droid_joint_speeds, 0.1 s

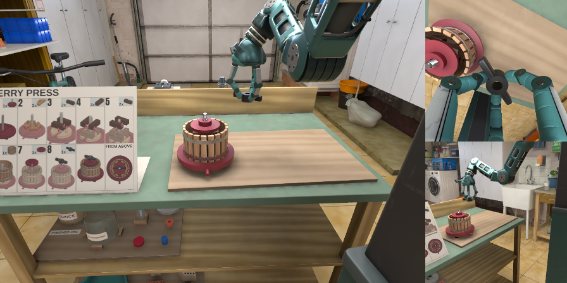R joints 7 24 91 41 -104 113, 519 17 222, 0 0 -100, -26 -96 0, 30, tips 0 -22 152, 21 12 152, -20 12 152. Torso joints 838. Base. Camera -198 272 458, 86 -17 -47, -20 -98 0

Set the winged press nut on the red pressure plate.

[-0.50, 0.04, -0.03, 0.09, -0.11, -0.07, 0.90, 0.000, 0.000, 0.000, 0.000, 0.000, 0.000, 0.000, 0.000, 0.000, 0.000, 0.000, 0.000, 0.00]
